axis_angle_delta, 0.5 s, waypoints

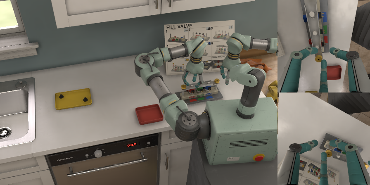R 473 -94 137, 0 0 -100, -6 100 0, 38, tips 0 -27 147, 23 14 147, -23 14 147. L 462 98 136, -1 0 -100, -82 -57 0, 38, tips 0 27 147, 23 -13 147, -23 -13 147. Base. Camera -824 458 1312, 72 -4 -69, -7 -100 -2

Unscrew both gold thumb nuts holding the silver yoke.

right position: -0.4 0.2 0.2; rotation: 0.74 -0.16 -0.66 0.2; gripper: 3.8; thumb: 0.0 0.0 0.0; index: 0.0 0.0 0.0; middle: 0.0 0.0 0.0
left position: -0.4 0.2 0.2; rotation: -0.73 -0.68 -0.08 0.2; gripper: 3.8; thumb: 0.0 0.0 0.0; index: 0.0 0.0 0.0; middle: 0.0 0.0 0.0
base: 2.9 -0.1 5.7
